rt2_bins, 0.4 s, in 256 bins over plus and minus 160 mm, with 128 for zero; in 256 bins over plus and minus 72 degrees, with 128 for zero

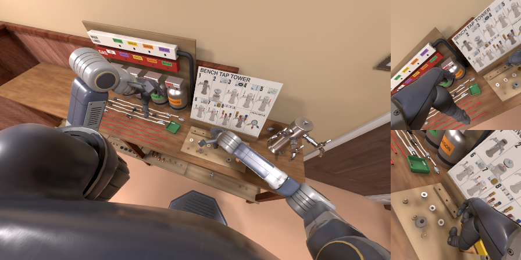R 448 41 855, 0 0 -100, 89 45 0, 17, tips 17 25 106, 18 69 108, 6 43 74, -10 40 66, -21 40 59. L 382 296 1130, 0 0 -100, -100 0 0, 96, tips 15 12 123, 21 -106 124, 4 -106 125, -13 -107 122, -28 -104 102. Base. Camera 98 25 1507, 50 18 -85, 33 -94 0

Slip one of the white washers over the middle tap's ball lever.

0 124 141 112 128 128 126 211 128 128 128 128 128 128 128 128 128 128 128 128 128 128 128 128 128 128 128 128 128 0 128 128 128 128 128 128 128 128 128 128 128 128 128 128 128 128 128 128
